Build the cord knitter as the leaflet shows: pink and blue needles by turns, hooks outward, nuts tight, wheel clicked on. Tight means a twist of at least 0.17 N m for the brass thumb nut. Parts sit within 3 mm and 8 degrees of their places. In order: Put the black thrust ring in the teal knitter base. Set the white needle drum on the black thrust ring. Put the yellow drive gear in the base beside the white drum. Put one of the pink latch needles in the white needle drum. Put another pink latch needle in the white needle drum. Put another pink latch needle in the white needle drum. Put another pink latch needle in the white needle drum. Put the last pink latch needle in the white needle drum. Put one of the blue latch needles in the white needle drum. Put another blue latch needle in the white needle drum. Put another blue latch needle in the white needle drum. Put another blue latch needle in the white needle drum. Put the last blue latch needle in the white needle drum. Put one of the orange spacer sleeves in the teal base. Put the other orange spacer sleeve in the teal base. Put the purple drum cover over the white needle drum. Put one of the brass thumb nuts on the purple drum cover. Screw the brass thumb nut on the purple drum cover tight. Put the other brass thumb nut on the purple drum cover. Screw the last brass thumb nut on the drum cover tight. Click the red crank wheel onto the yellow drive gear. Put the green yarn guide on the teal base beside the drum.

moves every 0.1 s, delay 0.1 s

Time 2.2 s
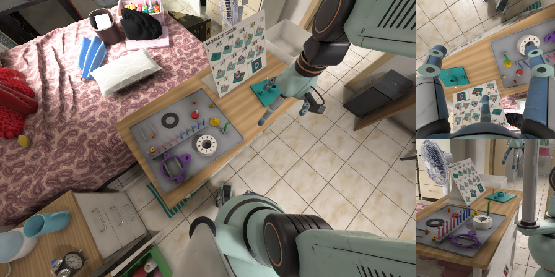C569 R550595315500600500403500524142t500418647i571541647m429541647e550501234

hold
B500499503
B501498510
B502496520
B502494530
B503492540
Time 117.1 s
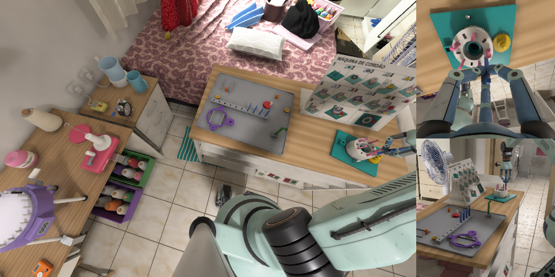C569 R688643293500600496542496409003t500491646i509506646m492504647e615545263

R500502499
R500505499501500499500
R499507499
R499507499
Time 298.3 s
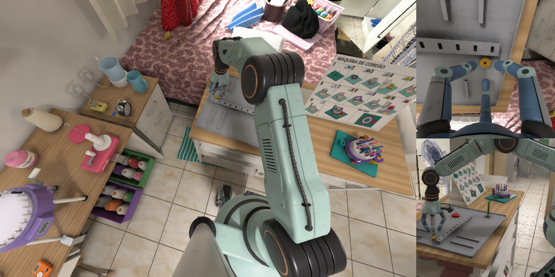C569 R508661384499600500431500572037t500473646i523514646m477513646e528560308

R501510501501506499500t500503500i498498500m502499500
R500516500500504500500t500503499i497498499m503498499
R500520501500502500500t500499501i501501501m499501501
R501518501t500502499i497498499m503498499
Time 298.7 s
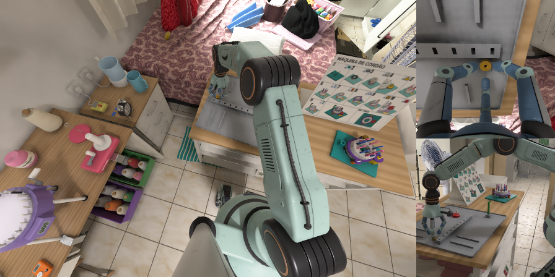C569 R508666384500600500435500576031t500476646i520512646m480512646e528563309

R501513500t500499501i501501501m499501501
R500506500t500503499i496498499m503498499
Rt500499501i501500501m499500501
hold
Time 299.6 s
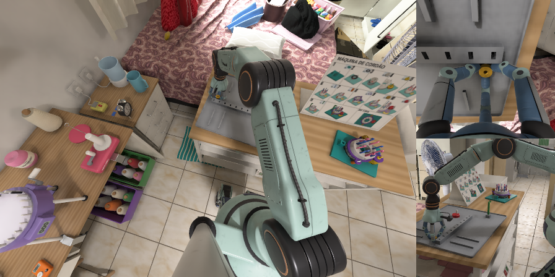C569 R508671384500600500435500576024t500480647i517510647m483510647e528566310

R500498500m503498499
R500495500t500505498i494496497m504498497
R500488500t500506498i492495497
R500481500
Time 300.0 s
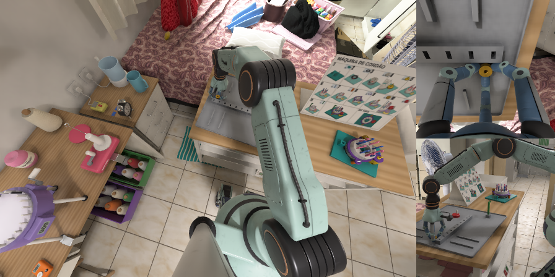C569 R508670384500600500435500576022t500480647i517510647m486508647e528566310

R500480500i494496497
R500485499
R500492500i495495497m504498499
hold
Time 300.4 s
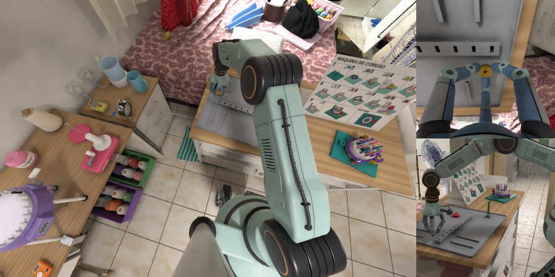C569 R508662384500600501435499576021t500481647i516510647m486508646e528561308

Rt500505498
Ri494495497m505498498
R500499500t500506498
R501492499i494494497
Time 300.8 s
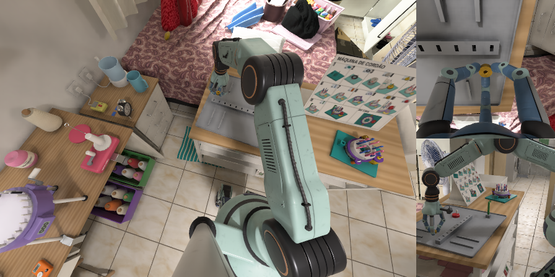C569 R508662384500600501435500576021t500481647i516510647m486508647e528561308

R503484498
R512477492500498500500m505497498
R524475485500496500500
R539481476499494500500t500506497i493494496m505497497
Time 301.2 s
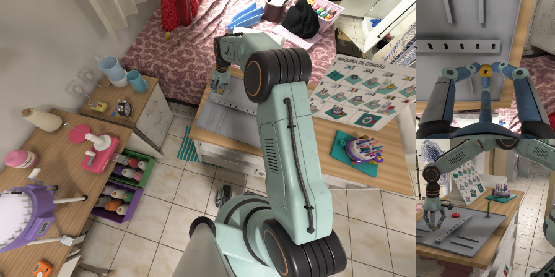C569 R511656383500600501434500576021t500481647i517510647m486508646e530555306

R551491469499493500500
R555496466499492499500
R557497465499491499500
R556497465499491500500
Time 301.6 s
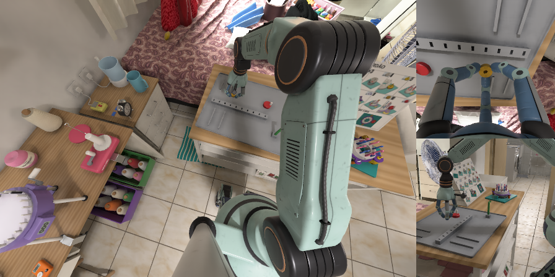C569 R531651371500600500427500568020t500481647i517510647m487508646e541540299

R557497465499492500500
R557497466499492499500
R557497465499491499500
R556497465498491499500
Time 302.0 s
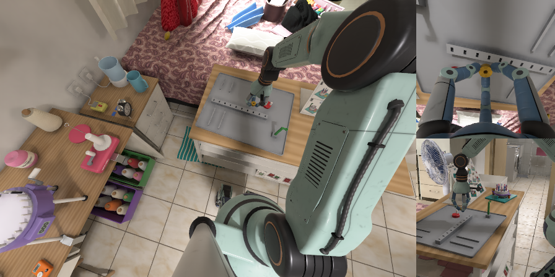C569 R556649356500600500419500558020t500481647i517510647m486508646e552530290

R556497465499492499500
R557497465499492499500
R557497466499491499500
R557497466499491499500
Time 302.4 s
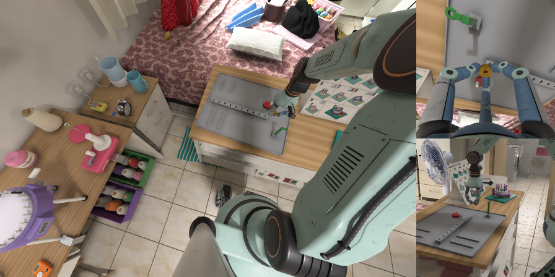C569 R580648341501600499412501548020t500481647i517510647m486508646e563524282

R556498466499492499500
R556498466499492499500
R557497466499491499500
R558497465499491499500
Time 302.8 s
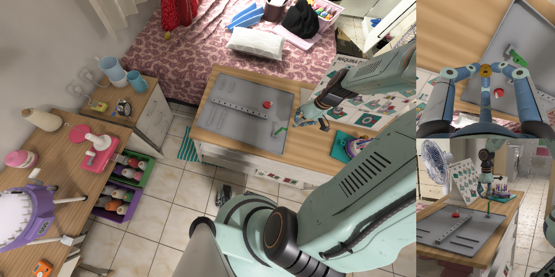C569 R605647326501600499407502536020t500481647i517510647m486508646e573522275

R558497465498491499500
R557498466498492499500
R557498466499492499500t500507497m504497498
R557497466499491499500
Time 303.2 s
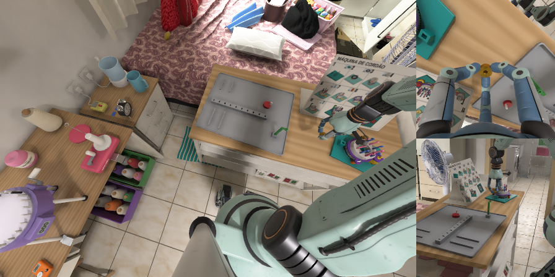C569 R630646311502600497403502523020t500481647i517510647m486508646e584523270

R557497466499491500500
R557498466499492500500
R557498466499492499500
R552499469499492499500
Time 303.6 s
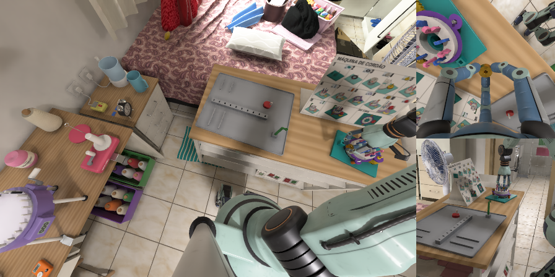C569 R655645297501600497401502510020t500481647i516510647m486508646e596527264

R543503474499493499500
R528515483500496499500
R514525492500498499500
R505526498
